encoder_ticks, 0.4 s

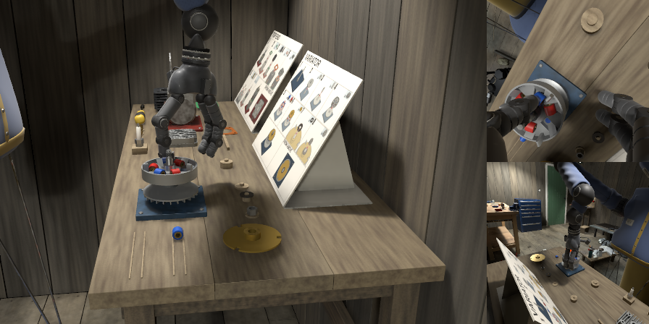R joints 120 14 -116 115 -69 26 140, 608 6 106, -12 -13 -99, 69 71 -17, 89, tips 0 -57 176, 15 55 178, -15 55 178. Torso joints 571. Base. Camera 827 -1050 456, -9 94 -34, 100 9 0
3410,2206,727,3351,1267,2346,3644,89,0,-57,176,15,55,178,-15,55,178,571,0,0,2048

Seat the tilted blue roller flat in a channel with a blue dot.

3409,2206,726,3347,1268,2345,3641,88,0,-56,177,15,55,179,-15,56,178,571,0,0,2048
